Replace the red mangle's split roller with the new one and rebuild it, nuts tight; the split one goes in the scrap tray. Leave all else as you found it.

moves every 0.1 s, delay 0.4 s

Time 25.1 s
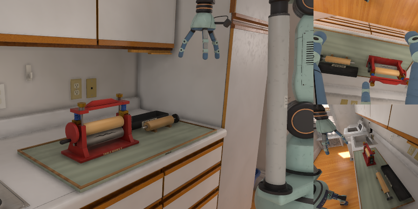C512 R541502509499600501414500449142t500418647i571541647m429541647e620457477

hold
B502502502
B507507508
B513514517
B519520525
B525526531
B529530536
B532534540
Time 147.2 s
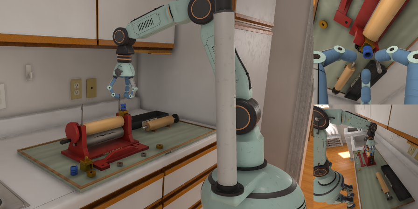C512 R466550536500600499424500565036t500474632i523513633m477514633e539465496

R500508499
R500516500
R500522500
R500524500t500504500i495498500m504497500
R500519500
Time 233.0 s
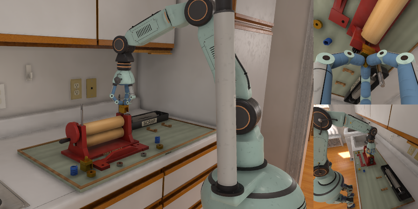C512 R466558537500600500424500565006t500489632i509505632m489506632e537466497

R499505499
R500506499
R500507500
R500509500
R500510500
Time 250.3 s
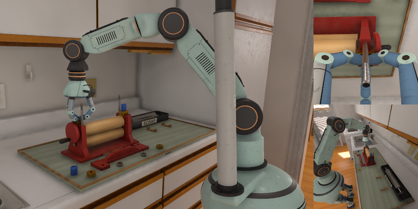C512 R429565493499600499405499468010t500487632i511506632m489506631e512479486

R500494500
R500486500t500495501i504503501m495503501
R501473498t500491501i507504501m493505501
R503462494i507504501
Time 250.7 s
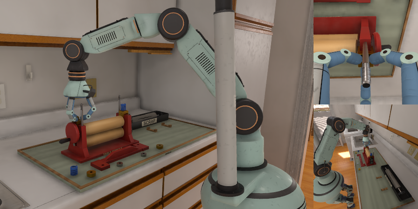C512 R429565493499600498405499468017t500483631i514508631m486508631e512479486

R511465481
R518477466m498501500
R517499460
R511520459501500499500
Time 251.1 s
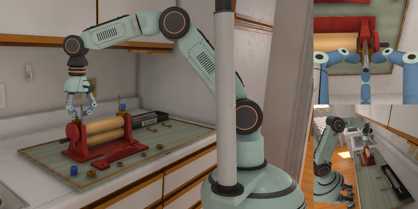C512 R429556492499600498405499468029t500477632i519511632m481511632e515477485

R503535463
R499541466
R498543468500499500500
R499544469
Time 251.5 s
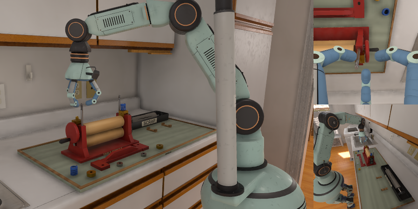C512 R435550478499600499405499468036t500474632i523513633m478513632e520472479

R499544475
R499543482
R499535490
R500524496
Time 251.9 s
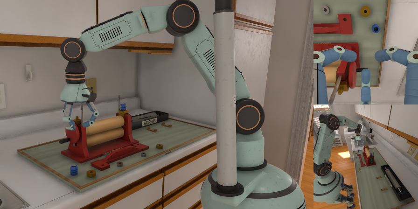C512 R435568463500600500405500467036t500474632i523513633m478513632e514476474

R501513499500499500500
R500504500
hold
hold
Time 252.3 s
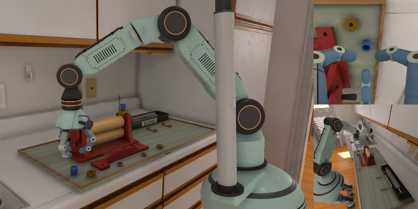C512 R434585456500600500405500468036t500474632i523513633m478513632e509481471

R501507500
R502514500
R501519500
R500521500t500506501i495498500m504497501
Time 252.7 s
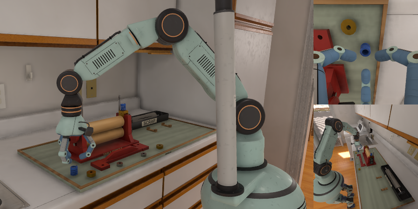C512 R434587456500600500406500467036t500474632i523513633m478513632e508482471

R501517500
R501511500t500505500i495497500m504497500
R500505500t500504500i495497500m505497500
Ri496497500m505497500
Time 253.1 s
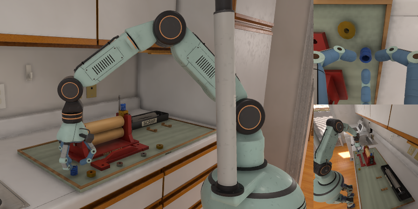C512 R435595456500600500406500467034t500475632i522513633m478513633e505484470

Rt500503500i495497500m505497500
Rt500504499i500500499m501500499
Rt500501498i497499497m503499497
Rt500502497i494497495m506497495
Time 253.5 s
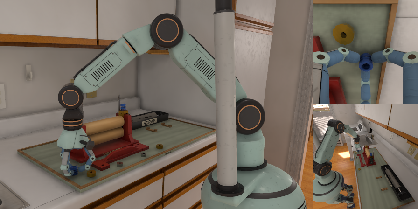C512 R435598456500600500406500467022t500481633i516509633m484509633e504486470

R500499500t500503497i491495495m509495495
R500494500i492496496m508496496
R500487500t500504498m507496496
R500478500
R500471502
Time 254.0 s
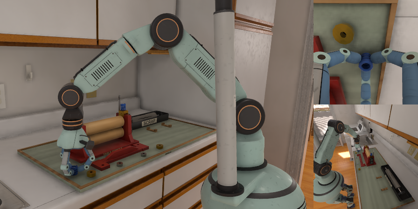C512 R435598456500600500406500467019t500482632i515508632m485508632e504486470

R498461508
R497454514
R496451520
R496452524
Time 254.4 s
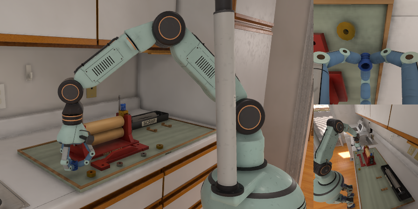C512 R435590456500600500406500467018t500482632i515508632m485508632e508482471

R495453526
R495455527
R494458531
R493461536
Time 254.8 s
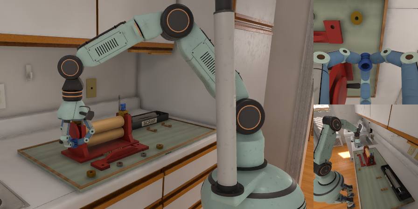C512 R434571463500600500406500467018t500482632i515508632m485508632e514476475

R492468541
R492478543
R494503534
R496526521
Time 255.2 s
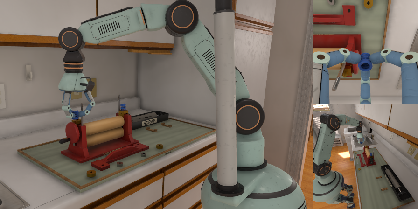C512 R432553474500600500406500467018t500482632i515508632m485508632e517475478

R498530509
R499522503
R500512500
hold
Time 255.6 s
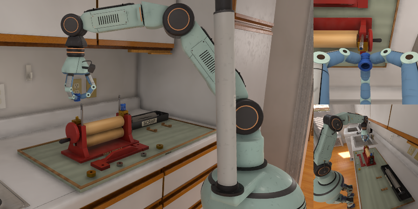C512 R429547492500600500406500467018t500482632i515508632m485508632e514477485

hold
hold
R499503499
R498506500
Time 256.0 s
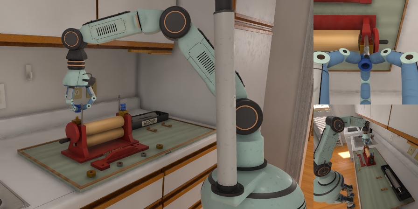C512 R429555493500600500406500467018t500482632i515508632m485508632e513478485

R498507500
R499506500i494496496
R500506500
R500507500
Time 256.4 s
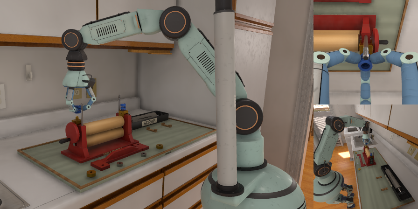C512 R428557493500600500406500467018t500482632i515508632m485508632e513478485

R500508500
R500509500
hold
hold
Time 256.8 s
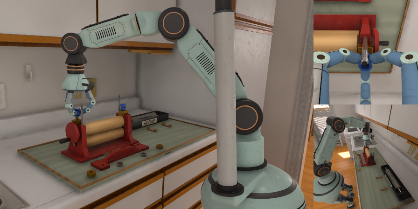C512 R428560493500600500406500467018t500482632i515508632m485508632e512479485

hold
R500500500t500502499i496498498m503498498
Rt500501500i499500500m501500500
Rt500498500i502501500m498501500
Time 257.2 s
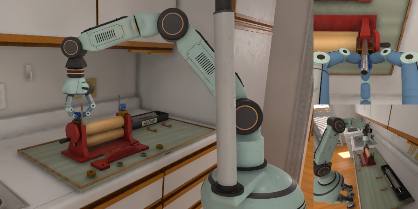C512 R428562493500600500406500467018t500482632i515508632m485508632e512479485

Rt500496500i504502500m497502500
Rt500492500i507504500m493504500
Ri507504500m493504500
Rt500496500i504503500m496503500
hold
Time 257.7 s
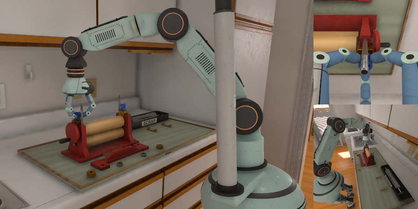C512 R428562493500600500406500467023t500480632i517509632m483509633e512479485

hold
hold
R500496500
R500489500
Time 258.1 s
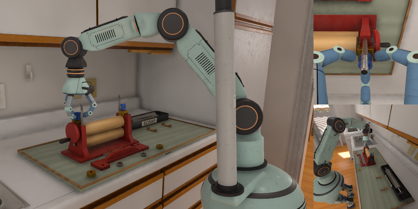C512 R428562493500600500406500467036t500473632i523513632m478513633e512479485

R502479499500501500500i501501500m499501500
R507471498500503500500
R515469496500508500500
R524473493500514500500
R530482492500517500500
R530492494500518499500
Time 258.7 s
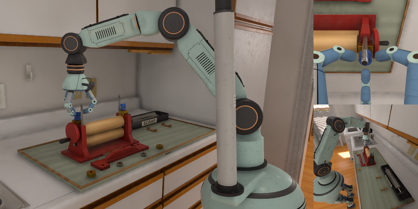C512 R428556493500600500405500468037t500473632i523513632m477513633e514477485

R527506499500518499500
R523519503500518500500
R522528506500518500500
R521533507499518499500
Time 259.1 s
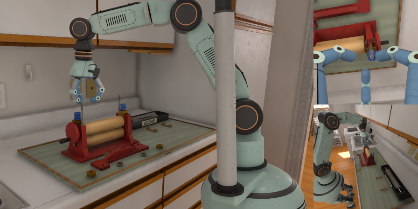C512 R439546490499600500401499488038t500473632i523514633m477513633e526469484

R521535507499518499500
R521536507500518500500
R522535507501518500500
R521535507500518500500
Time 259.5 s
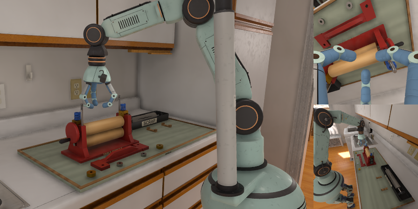C512 R449555491500600500401500516038t500473632i523514633m477513633e532466485

R520534507500518500500
R520534508500518500500
R517528506500515500500
R512520504500510500500
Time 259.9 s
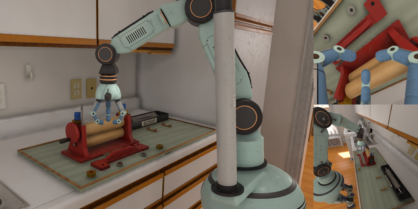C512 R459570494500600500409500542038t500473632i523514633m477513633e534465486

R507512502501506500500
hold
hold
hold
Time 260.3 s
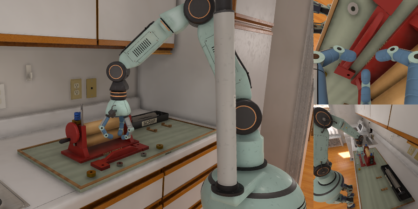C512 R466584497500600499422500563038t500473632i523514633m477513633e533466487

R500507500
R500516499
R500521499499501500500
R500522500
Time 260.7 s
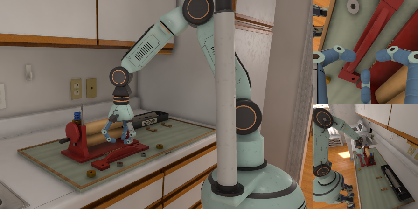C512 R468586497500600500424500565038t500473632i523514633m477513633e532466487

R500518500500500500500
R500512500
hold
hold
